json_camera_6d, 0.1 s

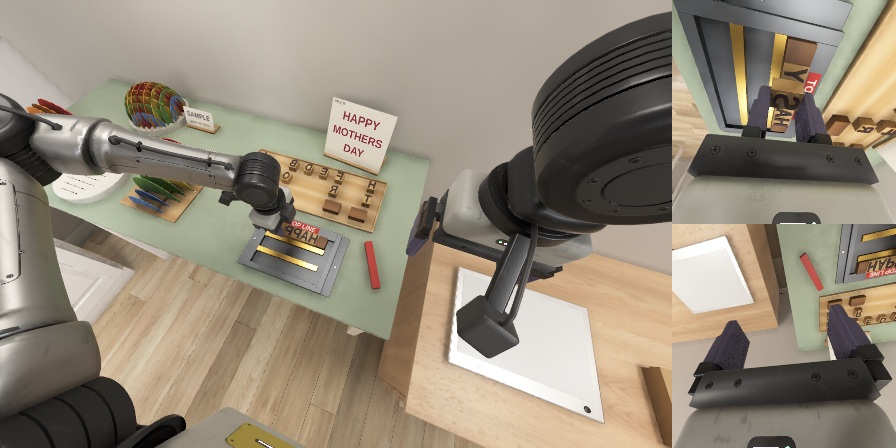R 146 34 264, 0 47 88, -93 -31 17, 94. L -138 1 558, 1 47 88, 34 -83 44, 31. Camera 568, 0 -47 -88
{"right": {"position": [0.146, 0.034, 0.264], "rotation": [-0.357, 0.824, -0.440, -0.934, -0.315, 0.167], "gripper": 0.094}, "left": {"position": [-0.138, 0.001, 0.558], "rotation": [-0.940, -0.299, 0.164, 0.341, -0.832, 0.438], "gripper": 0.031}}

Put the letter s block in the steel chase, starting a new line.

{"right": {"position": [0.146, 0.034, 0.264], "rotation": [-0.357, 0.824, -0.440, -0.934, -0.315, 0.168], "gripper": 0.094}, "left": {"position": [-0.169, 0.024, 0.557], "rotation": [-0.940, -0.300, 0.162, 0.341, -0.829, 0.443], "gripper": 0.025}}
